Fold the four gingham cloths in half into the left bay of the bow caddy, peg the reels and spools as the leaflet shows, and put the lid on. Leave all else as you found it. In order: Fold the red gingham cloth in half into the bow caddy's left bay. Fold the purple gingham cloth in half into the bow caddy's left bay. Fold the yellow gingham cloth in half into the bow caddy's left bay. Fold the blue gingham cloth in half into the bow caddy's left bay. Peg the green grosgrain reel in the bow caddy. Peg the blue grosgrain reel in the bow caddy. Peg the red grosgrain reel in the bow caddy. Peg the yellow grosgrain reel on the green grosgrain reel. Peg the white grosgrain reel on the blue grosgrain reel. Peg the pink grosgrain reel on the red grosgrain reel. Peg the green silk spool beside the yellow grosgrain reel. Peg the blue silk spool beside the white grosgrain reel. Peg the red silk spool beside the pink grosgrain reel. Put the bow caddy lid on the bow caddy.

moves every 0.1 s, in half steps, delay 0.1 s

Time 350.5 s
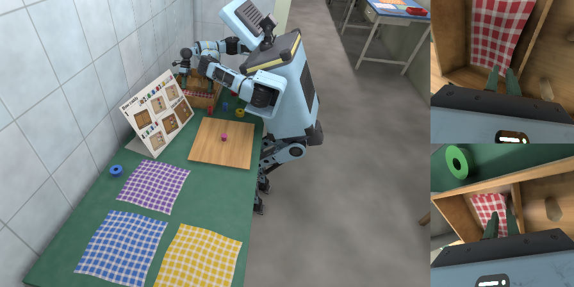C543 R450715617492593464520537591017e529657658 L494716608492593464519537591019e492645553

R501454502510500498500 L501454502508500499500
R500442500514500497510e490450487 L499442498514500497506
R499438498516500496500e493448483 L499436496516500496500
R500438496516500496505 L500438494516502496504
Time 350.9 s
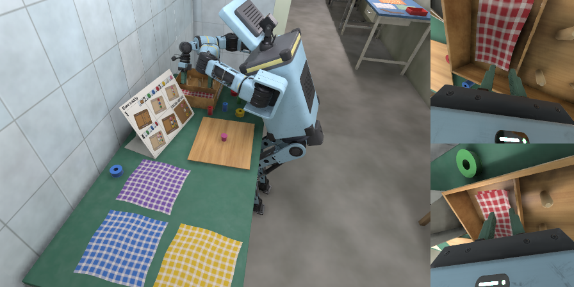C543 R450703618494596471520530593030e528648655 L495705608494596471520530593030e488637547

R507438495516506496500 L501438487516506496500
R512434493513512495500 L504434477514512497503
R522436489512518493500 L507436463511520496500
R525436488510524494505 L509436453510524494500
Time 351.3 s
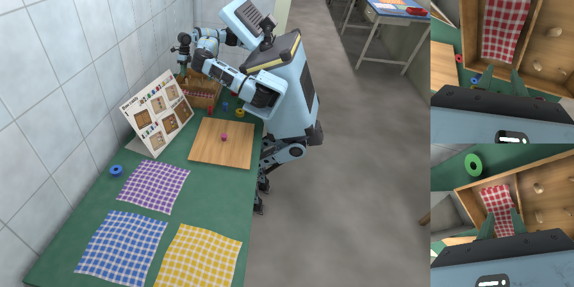C543 R452689617495598482527519594035e527639653 L495691604495598482527518594037e483630536

R527436487510528494500e510452498 L510436449510526494500
R529436486510528494500e511450496 L510436449509528494505
R531438486510526494500e510452492 L510436449509528494500
R530438488510526494504e508456488 L510438449509528494500
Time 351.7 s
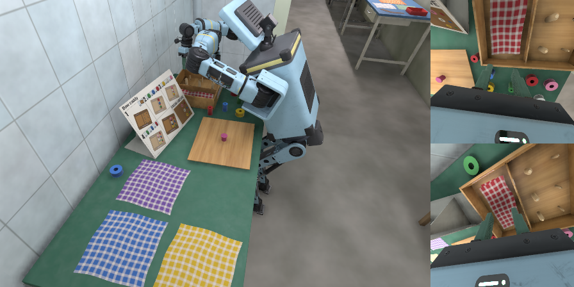C543 R458675614496600491547510588040e530628652 L497676593496600491547509588042e479624521

R528440489509526494500e510456487 L511442451509526494500
R525446488509524494500 L510448455507522495503
R520456492507518495500 L508456465507518495500
R515468494505512496500 L505468474505514496500
